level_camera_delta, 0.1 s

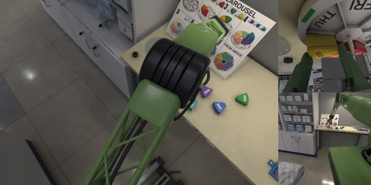R 129 752 516, -64 74 -19, 37 8 -93, 47. Base. Camera 1596, -3 90 44, 100 3 0

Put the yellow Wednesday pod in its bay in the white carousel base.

R501502499498500499494 B500500500
